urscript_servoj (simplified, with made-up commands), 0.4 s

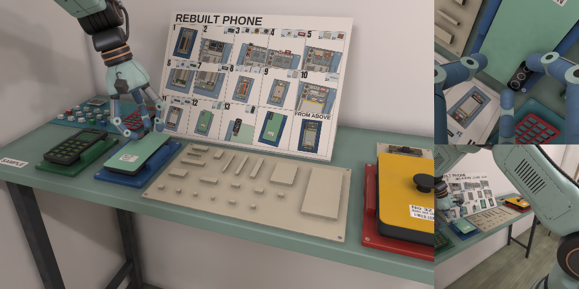R joints -18 35 78 -22 64 -65, 543 106 51, 2 -29 -96, -6 95 -29, 49, tips 0 -32 147, 28 17 146, -28 17 147. Torso joints 211. Camera -39 -345 397, 79 38 -48, 42 -91 -2
servoj([-0.3142, 0.6023, 1.3596, -0.3823, 1.1139, -1.1360])
rq_move(168)
set_thumb([0.000, -0.032, 0.147])
set_index([0.028, 0.017, 0.146])
set_middle([-0.028, 0.017, 0.147])
set_torso([0.211])

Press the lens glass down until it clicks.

servoj([-0.2592, 0.5436, 1.3705, -0.2112, 1.0848, -1.2996])
rq_move(167)
set_index([0.028, 0.017, 0.147])
set_middle([-0.027, 0.017, 0.146])
